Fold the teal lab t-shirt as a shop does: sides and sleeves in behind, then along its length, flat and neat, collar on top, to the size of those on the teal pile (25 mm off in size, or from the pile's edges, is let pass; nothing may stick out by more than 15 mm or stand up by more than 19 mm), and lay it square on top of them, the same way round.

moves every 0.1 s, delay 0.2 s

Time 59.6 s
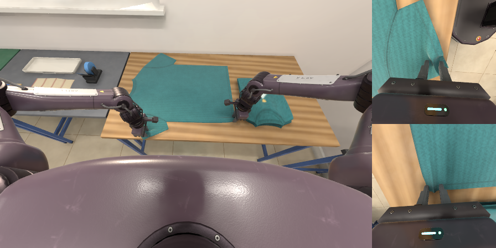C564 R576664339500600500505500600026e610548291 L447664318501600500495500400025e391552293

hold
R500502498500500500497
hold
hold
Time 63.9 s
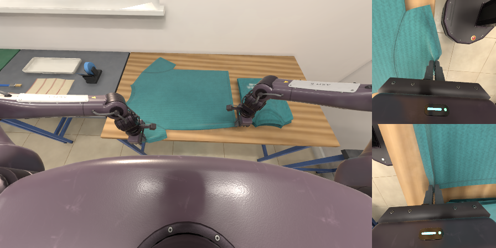C564 R575660327500600499505501600004e617548283 L446660306500600500495500400004e386551287

R499498484 L500499483
R500499484 L500499484
R500499484 L499499485
R499499487 L500499488
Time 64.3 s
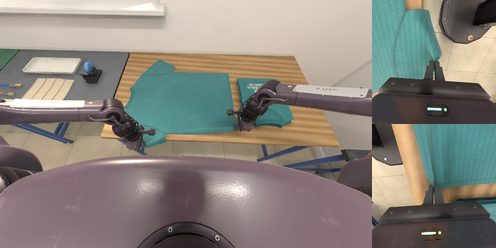C564 R575659320500600500505500600004e620548280 L446660300500600500495500400004e384552284

R499500491 L500500491
L499500495
R500500498
hold
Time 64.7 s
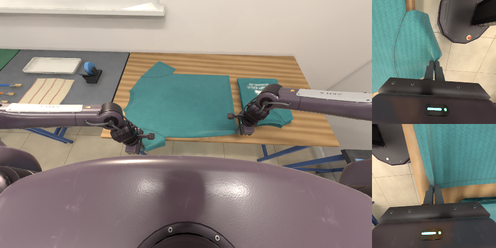C564 R575659316500600499505501600004e622548277 L446660296500600500495500400004e383552282

hold
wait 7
R500498499 L500498499
L500496499
R500497499 L500493499
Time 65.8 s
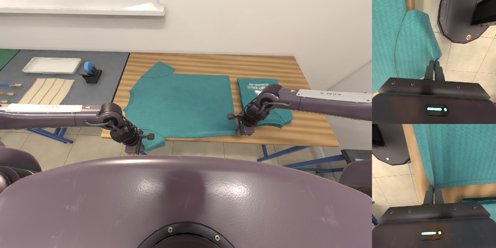C564 R575659316500600499505501600004e622548277 L445660295500600500495500400004e382552282

R500496499 L500490500
R500495500 L500487501
R500495501 L500485503
R500494501 L500484505
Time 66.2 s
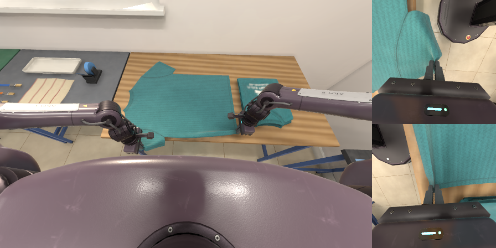C564 R575658316500600499505501600004e622547277 L445656296500600500495500400004e382551281

R500493502 L500483507
R501493503 L501482509
R501493504499500500500 L501482512
R500493505498500500500 L501482516
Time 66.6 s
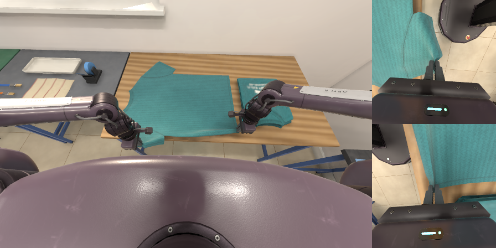C564 R575656317500600499505501600004e623547276 L446649299500600500495500400004e381549280

R500493506497500500500 L500482518
R500494506497500500500 L501483520
R500494507497500500500 L501485522
R501495508497500500500 L501486525
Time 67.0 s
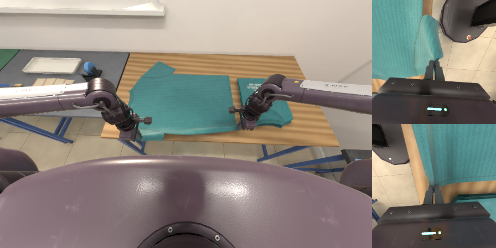C564 R575653320500600496505504600004e621545278 L446641306500600500495500400004e382546281

R501495509497500500500 L501487526
R500496509497500500500 L501489527
R500496509497500500500 L501490529
R501497510497500500500 L501492530e513492516
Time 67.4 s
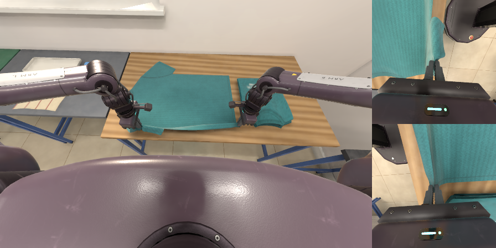C564 R575651324499600492505508599004e619545281 L447635318500600499495499400004e384543285

R501498511497500500500 L502494530501501500500e514489516
R501498510497500500500 L502495531e516488517
R500498510497500500500 L501497531e518491518
R500500511498500500500 L501499532
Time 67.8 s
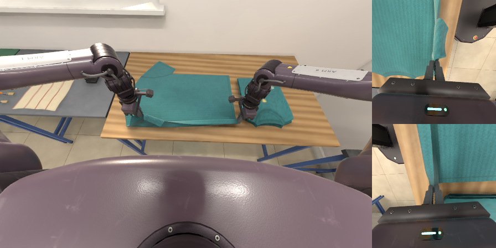C564 R576649329499599487505513599004e616544286 L448632331500600500494500400004e389539291

R501501510498500500500 L501501531
R501500510497500500500 L502503531
R500501510497500500500 L502504531
R500502510497500500500 L501506530
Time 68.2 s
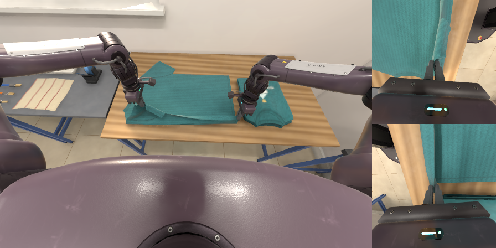C564 R576650334499599483506517598004e611544290 L448632346500600500494500400004e396537298

R501503509497500500500 L501508529
R501503509497500500500 L501510527
R500504508497500500500 L501511525
R500504507497500500500 L501512524
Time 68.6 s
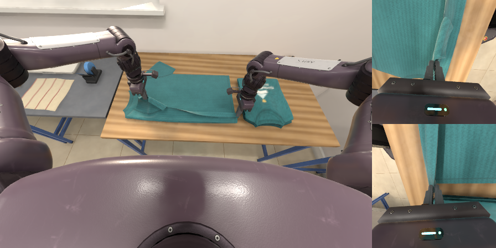C564 R576651338499598478505522597004e606546295 L449636359500600500494500400004e405539304

R501505507497500500500 L501514523
R501505507498500500500 L501515520
R500505505498500500500 L501516518
R500506504497500500500 L501517515
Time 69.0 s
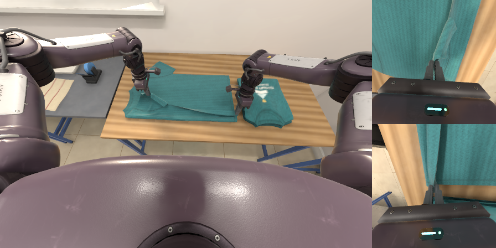C564 R577654342499597474505526596004e600548299 L450642370500600500494500400004e414543310

R500506503497500500500 L500517513
R500505502497500500500 L500517511
R500505501 L500516508
R499505501498500500500 L500515504
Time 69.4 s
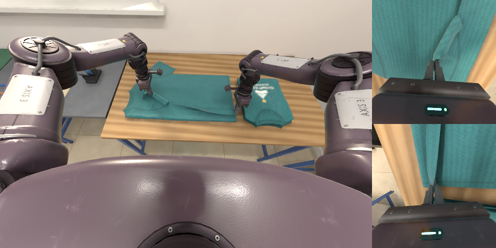C564 R577657345498595470505530595004e594551302 L450650377500600500494500400004e423549313

R500504500498500500500 L500513502
R500503499498500500500 L499512501
R500503499 L500509500
R500502498499500499500 L500506498
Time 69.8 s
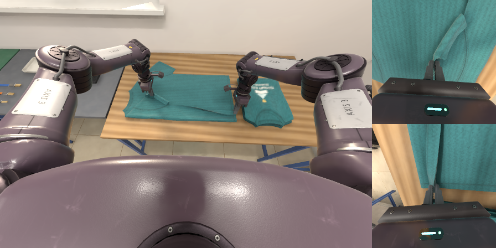C564 R577659346498594467506533594004e588554304 L450657380500600500494500400004e429554315

R500501497 L500504498
hold
hold
hold
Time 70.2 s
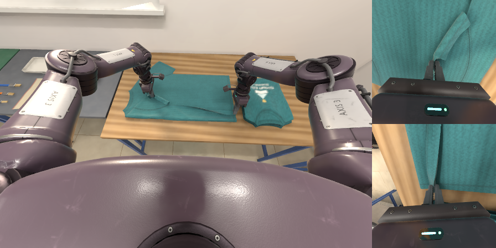C564 R577660346499594466506534594004e586555305 L450660381500600500494500400004e431557315

hold
hold
R500499496 L499498496
hold
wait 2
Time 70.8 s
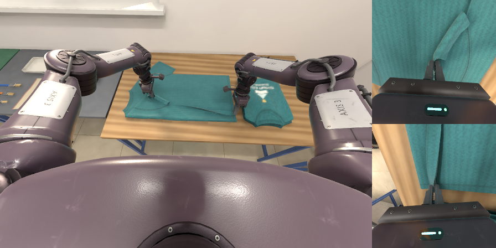C564 R577660346499594466506534594004e586555305 L450660380500600500494500400004e431557315

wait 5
R500499498500500500510 L500499498500500500510
R500499499500500501524 L500499499500500500524
R500499500 L500499500
R500499502500500500528 L500499502500500500536
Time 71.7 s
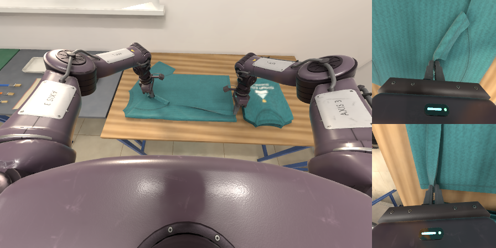C564 R577660346499594466506534594005e586555305 L450660380500600500494500400004e431556315

R500499504502500499500 L500500504
R500499505505500499500 L499500505
R500499508507500500500 L500499506
R501499510507500500500 L500498507
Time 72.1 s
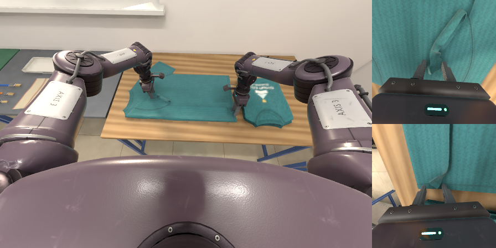C564 R577660348499595468506532595040e585555305 L450660382500600500494500400040e434558315

R501497513507500500500 L499499507e535518500
R500496514506500500500 L500497508e536519497
R500494514506500500500 L502492509
R500490514507500500500 L501488507
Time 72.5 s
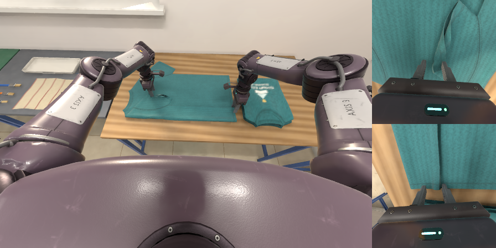C564 R577659354499598478506522597040e589554304 L450660387500600500494500400040e444562315

R500485513507500500500 L499484504
R500480511507500500500 L499479502
R500477509506500500500 L499476501e497484504
R500476508506500500500 L499475499e495482504
